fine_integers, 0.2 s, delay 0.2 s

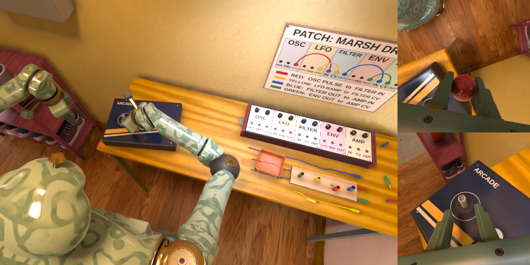R 531 116 107, 26 67 -69, 93 -36 0, 34. L 451 291 164, -1 0 -100, 61 79 -1, 32. Base. Camera 141 -281 897, 44 13 -89, 24 -97 -2
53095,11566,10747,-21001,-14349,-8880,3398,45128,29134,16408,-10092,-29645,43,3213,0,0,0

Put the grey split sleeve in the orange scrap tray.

53473,12840,10055,-21000,-14347,-8881,3398,45126,29129,16426,-10094,-29646,38,3,2,-1,-1
